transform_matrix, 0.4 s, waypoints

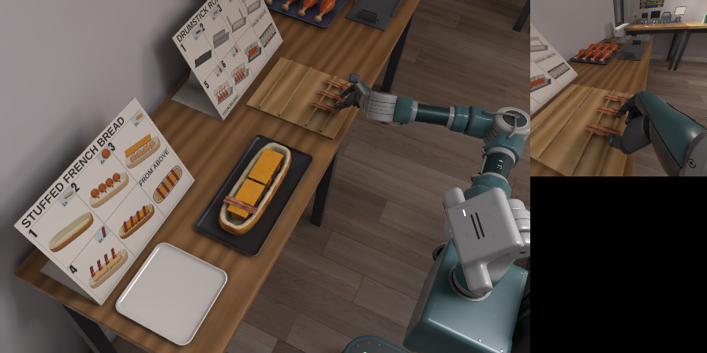R 509 -540 72, 64 2 -77, 2 -100 0, 20, tips 15 22 124, 16 71 126, 6 43 74, -10 40 66, -21 39 60. Base. Camera 227 545 1212, 25 -52 -82, -88 -47 3
matrix: 0.768 0.025 0.640 0.509 0.019 -1.000 0.016 -0.540 0.641 0.000 -0.768 0.072; gripper: 0.020; thumb: 0.015 0.022 0.124; index: 0.016 0.071 0.126; middle: 0.006 0.043 0.074; ring: -0.010 0.040 0.066; little: -0.021 0.039 0.060
base: 0.000 0.000 0.000

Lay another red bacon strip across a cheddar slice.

matrix: 0.770 0.008 0.638 0.546 0.005 -1.000 0.007 -0.539 0.638 -0.002 -0.770 0.026; thumb: 0.015 0.023 0.124; index: 0.015 0.071 0.126
